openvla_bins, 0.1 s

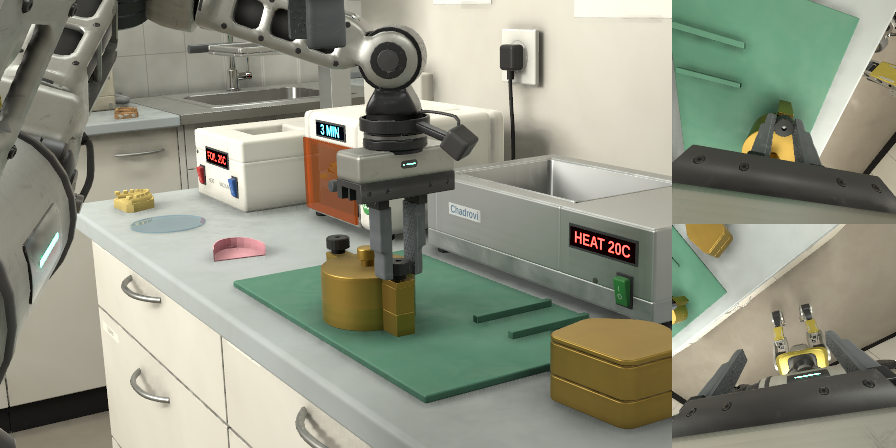R -13 -121 614, 4 97 23, 13 22 -97, 110. L 64 41 1039, 4 97 23, -87 15 -47, 25. Base. Camera 1271, -4 -97 -23

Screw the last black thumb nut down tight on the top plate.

128 128 128 128 128 128 255 128 128 128 130 173 139 30 128 128 128
